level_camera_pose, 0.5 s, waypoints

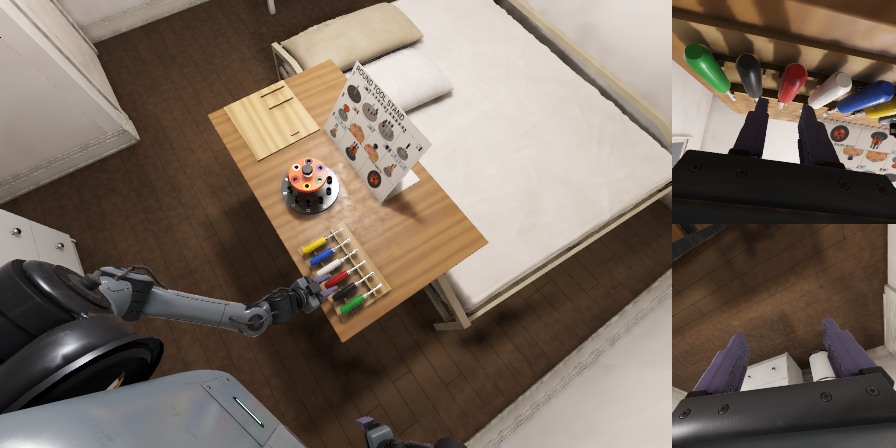R 77 843 -239, -24 97 -6, 27 0 -96, 80. L -23 939 157, 64 65 42, -55 0 84, 34. Base. Camera 1014, 0 93 36, 100 0 0
R519711190476597494527500404080 L494735289564565542445500584034 B500500500

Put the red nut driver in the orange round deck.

R519711190476597493526499404080 L494744290563564544443500582034
